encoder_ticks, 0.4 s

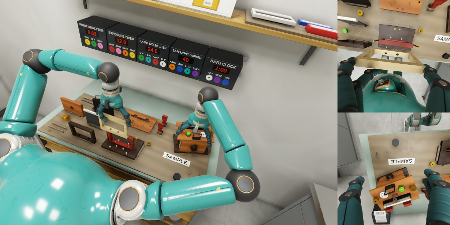R joints 138 98 -83 107 116 -107 -48, 427 -346 226, 0 0 -100, 0 100 0, 126, tips 0 -75 146, 12 74 147, -12 74 147. L joints 151 50 -77 106 -51 94 6, 349 3 253, 0 0 -100, 8 -100 0, 112, tips 0 70 145, 12 -84 141, -12 -34 146. Torso joints 379. Base. Camera -101 -327 823, 72 15 -68, 32 -94 13
3619,3162,1108,3263,3366,828,1501,126,0,-75,146,12,74,147,-12,74,147,3766,2614,1168,3252,1471,3118,2112,112,0,70,145,12,-84,141,-12,-34,146,379,0,0,2048

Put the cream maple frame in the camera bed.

3619,3163,1107,3263,3366,829,1501,126,0,-75,146,12,74,147,-12,74,147,3716,2596,1146,3313,1412,3048,2149,97,0,52,149,12,-55,151,-12,-34,146,379,0,0,2048
